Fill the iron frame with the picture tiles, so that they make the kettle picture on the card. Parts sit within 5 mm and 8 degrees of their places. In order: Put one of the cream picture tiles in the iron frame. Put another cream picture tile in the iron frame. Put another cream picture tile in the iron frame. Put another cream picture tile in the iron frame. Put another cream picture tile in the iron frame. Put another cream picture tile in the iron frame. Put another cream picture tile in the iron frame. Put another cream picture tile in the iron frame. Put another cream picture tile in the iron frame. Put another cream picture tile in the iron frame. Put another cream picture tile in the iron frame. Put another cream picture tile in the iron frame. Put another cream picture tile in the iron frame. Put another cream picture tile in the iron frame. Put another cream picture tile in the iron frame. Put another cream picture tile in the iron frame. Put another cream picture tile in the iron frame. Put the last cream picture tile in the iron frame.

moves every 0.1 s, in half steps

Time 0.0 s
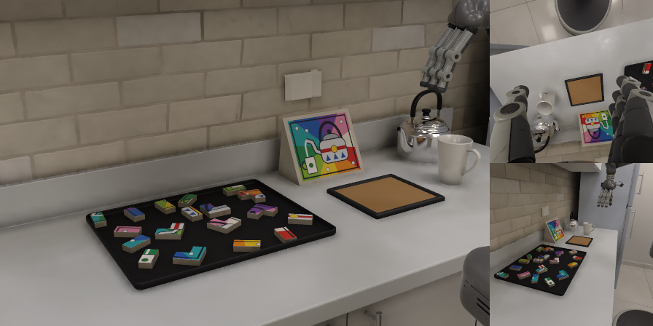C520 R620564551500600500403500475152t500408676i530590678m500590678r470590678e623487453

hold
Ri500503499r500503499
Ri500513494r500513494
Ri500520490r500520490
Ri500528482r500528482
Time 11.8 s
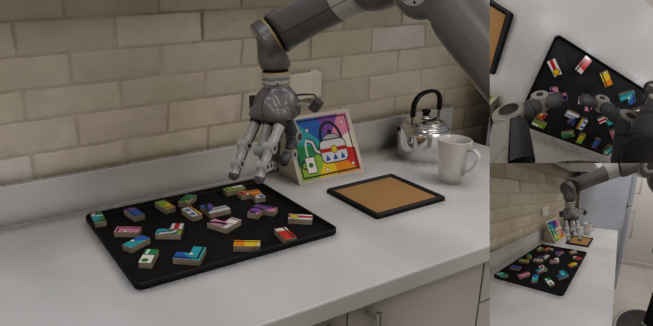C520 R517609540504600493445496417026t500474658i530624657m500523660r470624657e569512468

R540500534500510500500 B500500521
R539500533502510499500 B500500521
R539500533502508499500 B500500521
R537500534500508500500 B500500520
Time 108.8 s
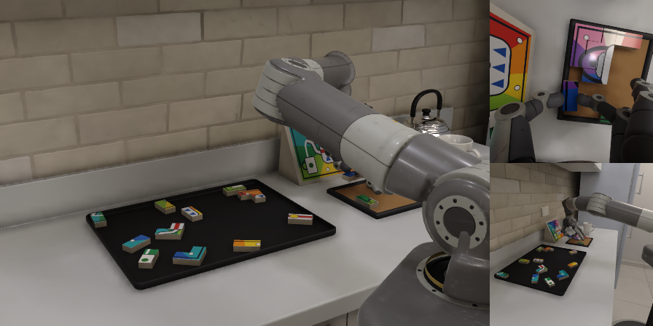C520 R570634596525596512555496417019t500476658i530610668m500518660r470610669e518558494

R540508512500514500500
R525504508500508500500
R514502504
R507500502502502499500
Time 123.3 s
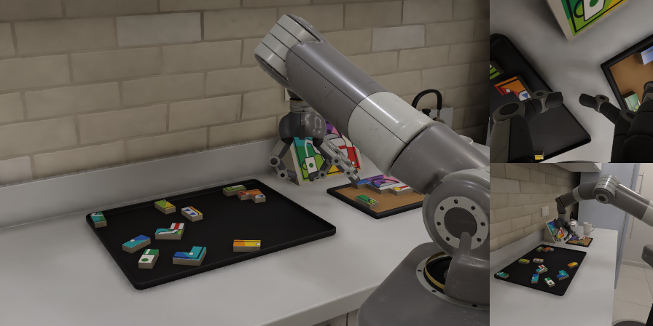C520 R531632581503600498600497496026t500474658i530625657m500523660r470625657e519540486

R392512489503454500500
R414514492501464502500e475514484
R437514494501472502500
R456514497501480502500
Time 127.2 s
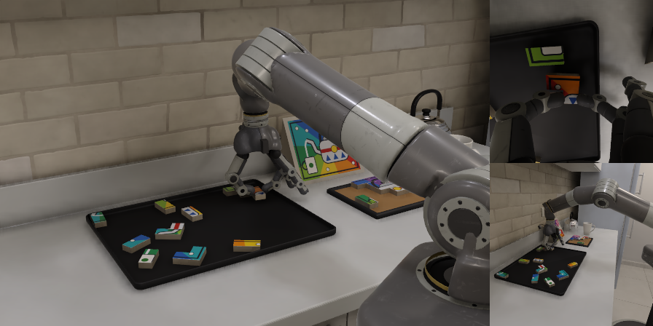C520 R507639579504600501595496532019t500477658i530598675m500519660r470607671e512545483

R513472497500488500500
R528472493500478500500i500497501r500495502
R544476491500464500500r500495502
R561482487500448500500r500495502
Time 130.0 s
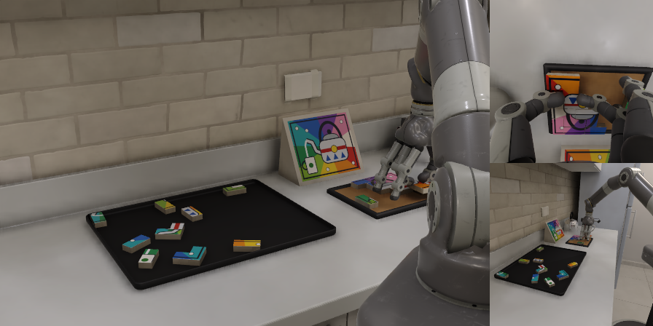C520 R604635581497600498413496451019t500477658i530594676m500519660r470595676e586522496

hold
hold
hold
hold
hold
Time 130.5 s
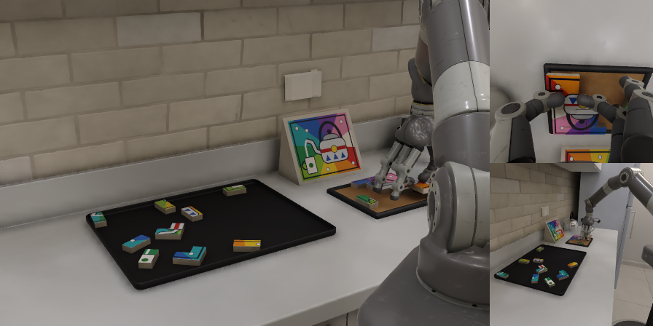C520 R604635581497600498413496451019t500477658i530594676m500519660r470595676e586522496

R496502498499500498500
R495508497
R496510498e488504504
R500510500e491506505
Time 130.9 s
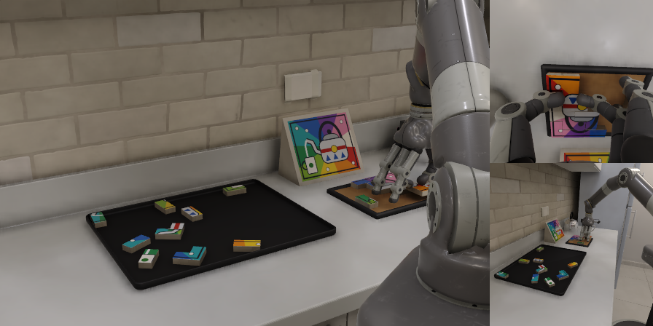C520 R604637581497600498413497451019t500477658i530594676m500519660r470595676e585522497

R500510503e498506504
R501508504
R500506503
R500506500
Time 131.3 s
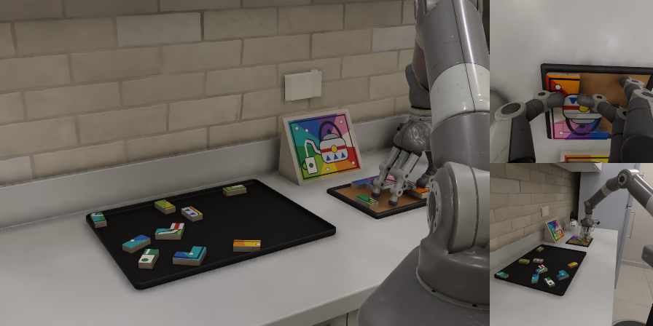C520 R604639582497600498413497451019t500477658i530594676m500519660r470595676e585524498

hold
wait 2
Rt500504498m500495497
Rt500500501m500499500
Rt500498500m500502500
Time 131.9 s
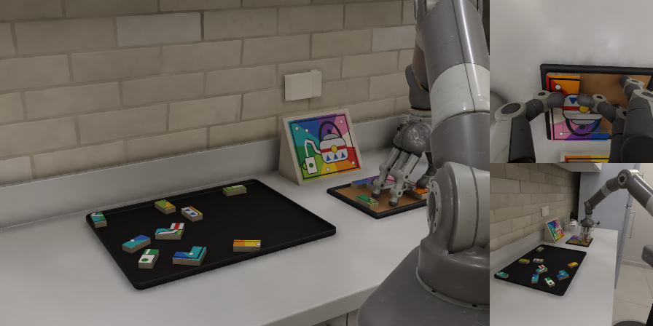C520 R604639581497600498413497451019t500477659i530594676m500519660r470595676e585524498

Rt500497500m500503500
Rt500492499i500510495m500509500r500510495
Rt500486501i500519489m500516502r500517491
Rt500487502i500520489m500515502r500519489
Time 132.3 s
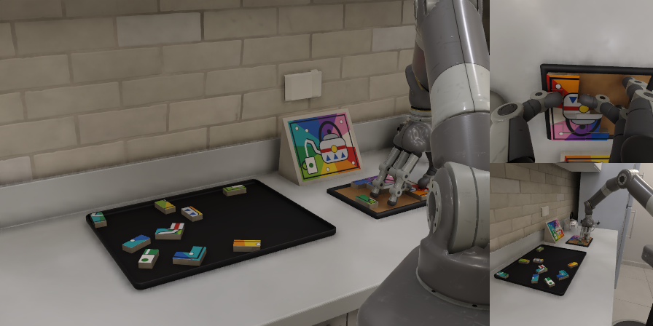C520 R604639581497600498413497451033t500470658i530602672m500526661r470603673e585524498

Rt500491502i500519487m500510502r500516489
Ri500512491r500512491
Rt500497501i500509493r500510492
Rr500507494
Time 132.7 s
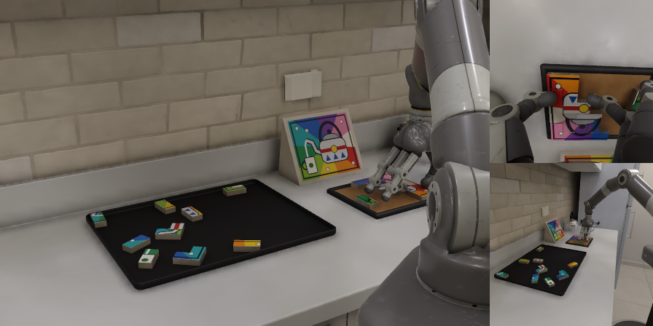C520 R604639581498600498413497451050t500462660i530621660m500536663r470621660e585524498

hold
R500496500i500501499
R500488500t500498501r500503497
R493480498t500499501
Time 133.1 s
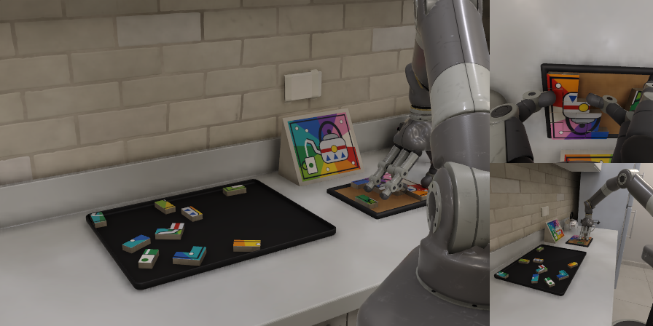C520 R604638581498600498413497451052t500461661i530624657m500536663r470622660e585523497

R485476494500498500500
R467476488t500501500
R448480480500496500500
R425486470499494498500
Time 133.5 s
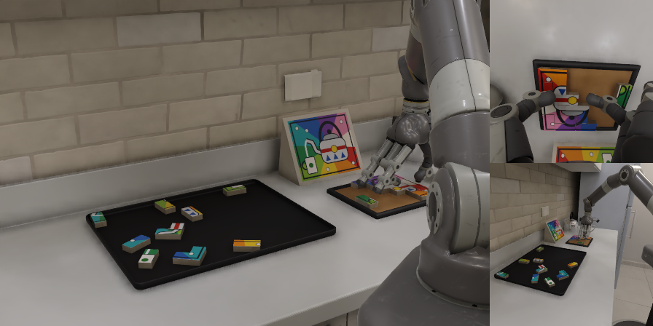C520 R597633579497600498414497450052t500461661i530625657m500536663r470622660e581518494

R406490462500492497500
R391494456502492499500
R383496453500492500500
R380498452498490501500
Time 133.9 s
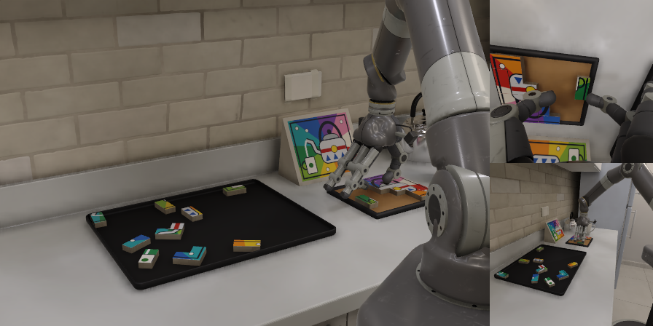C520 R574631570499600499417498445051t500461661i530625657m500536663r470622660e571511486

R377500452498490501500
R379500454500490500500
R380500452500490500500
R379500451500490500500
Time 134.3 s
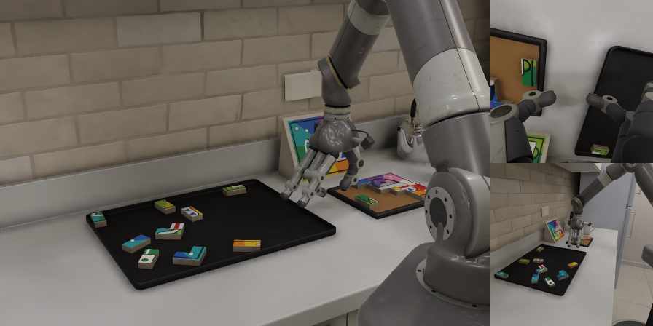C520 R547631559499600499421498438051t500462661i530625657m500536663r470622660e562506480

R380500452500492500500
R379500454500490500500
R379500454500490500500
R380500452500490500500e448502480
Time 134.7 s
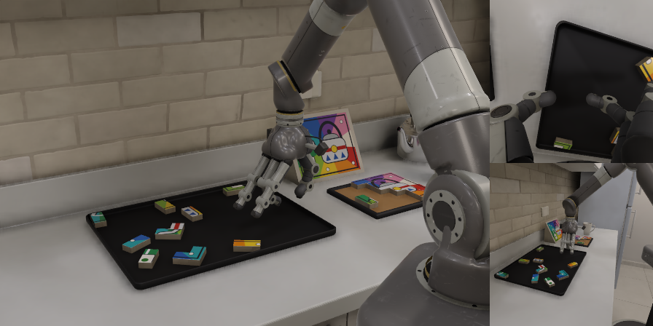C520 R520632548500600499426499433051t500462661i530625657m500536663r470622660e551505475

R380498452500490500500e447506481
R379498454500490500500
R380500452500492500500
R379502451500492500500
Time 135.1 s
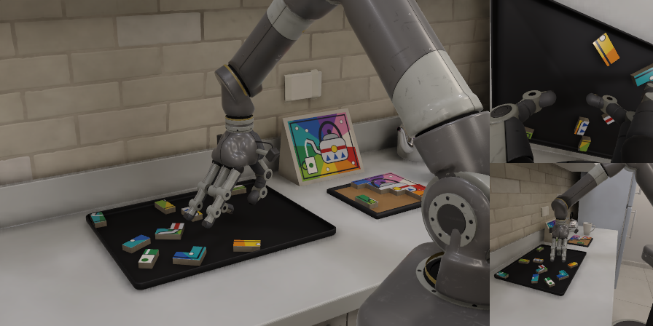C520 R493631538500600499431500428051t500462661i530625657m500536663r470622660e540507471

R379500451501490502500
R380502452501490502500
R381504454500490500500
R385508456500490500500
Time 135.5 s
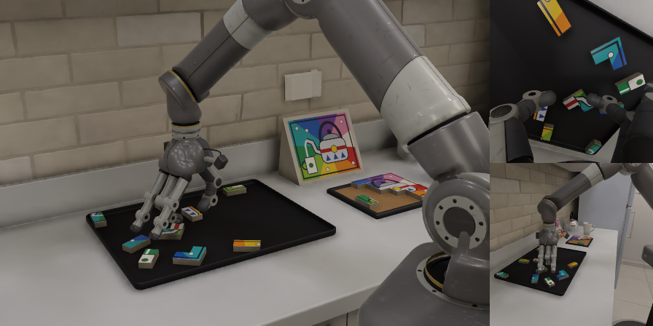C520 R466632527501600500436500423051t500462661i530625657m500536663r470622660e527513469

R392510458501492502500
R411512466501494502500
R432514472500494503500
R452516482
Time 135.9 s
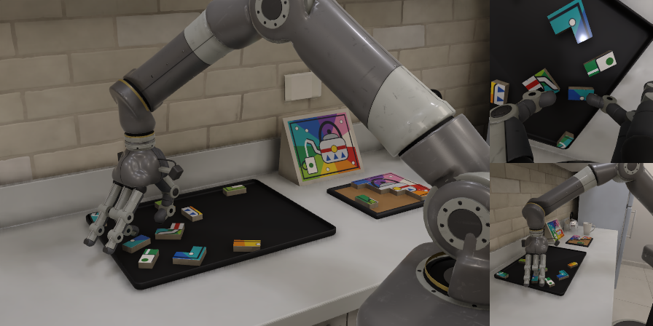C520 R446635519501600500440500420051t500462661i530625657m500536663r470622660e517521467

R470512488501498502500
R484508492500498500500
R490502497
R496502498
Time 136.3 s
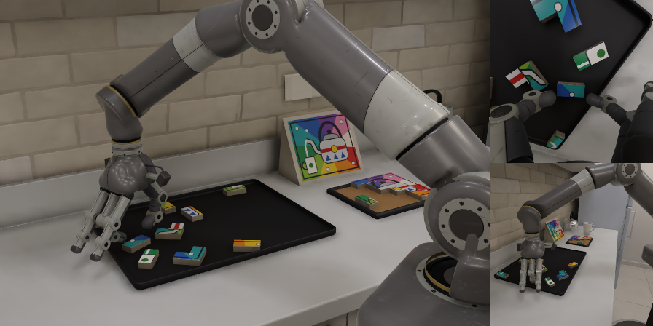C520 R441636518501600500441500419051t500462661i530625657m500536663r470622660e514524467

hold
hold
hold
R501500502
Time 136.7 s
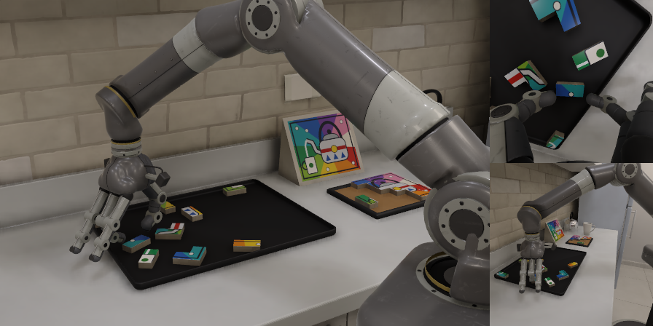C520 R441637517500600500441500419051t500462661i530625657m500536663r470622660e514524467

hold
hold
R501504502
R504510502
R503514500
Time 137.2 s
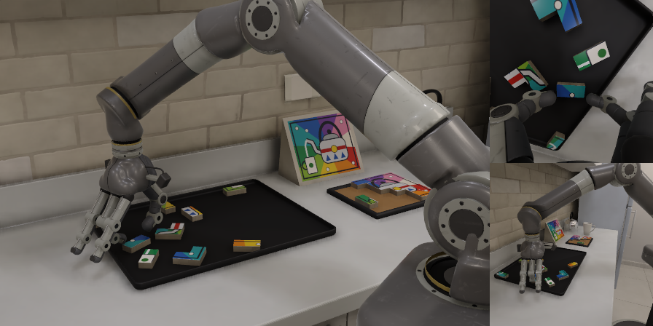C520 R441637518500600500441500419051t500462661i530625657m500536663r470622660e514524467

R500514500
R500512500
R500510500
R500506500
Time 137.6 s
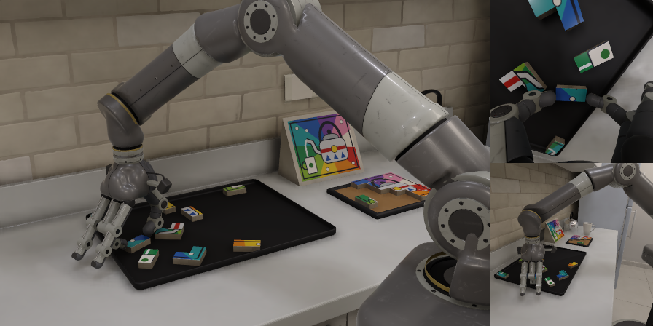C520 R442641518500600500441500419051t500462661i530625657m500536663r470622660e513525468

R500504500
hold
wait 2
Rt500505497m500495497r500503497
hold
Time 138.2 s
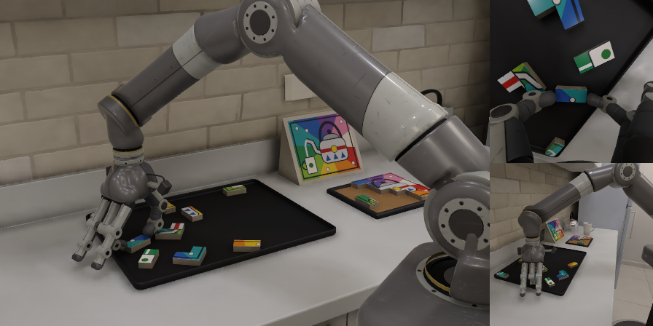C520 R442641518500600500441500419050t500462660i530625657m500535662r470622660e513526468

hold
Rt500499501m500501500r500503497
Rt500499501i500495504m500499500r500500499
Ri500493506r500498501
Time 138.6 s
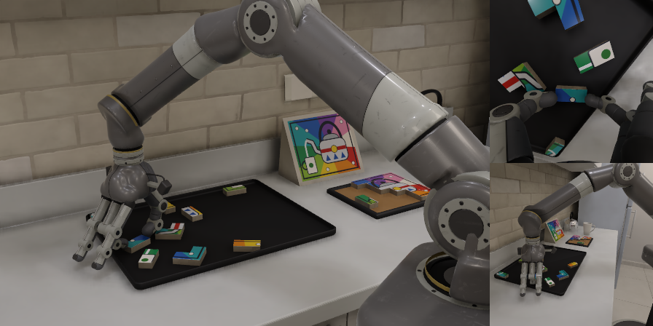C520 R442641518500600500441500419046t500464659i530623659m500533660r470619662e513526468

Rt500502498i500493506m500497499r500498502
R500498500i500492506r500499500
Ri500493505r500501499
R500496500
